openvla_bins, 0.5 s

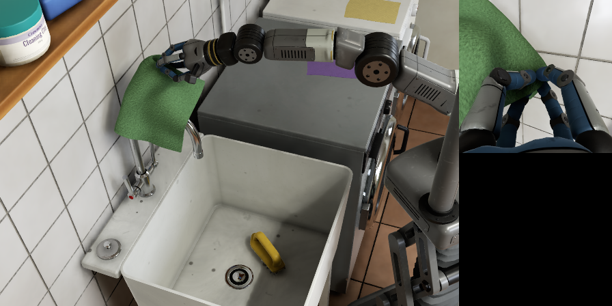R -155 -207 1382, -87 13 47, -11 -99 8, 3, tips 0 -8 121, 10 0 124, 0 8 123, -9 0 122. Camera 2127, -7 -71 -71

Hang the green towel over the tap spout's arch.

129 152 164 128 139 129 0 128 128 128 128 128 128 128 128 128 128 128 128
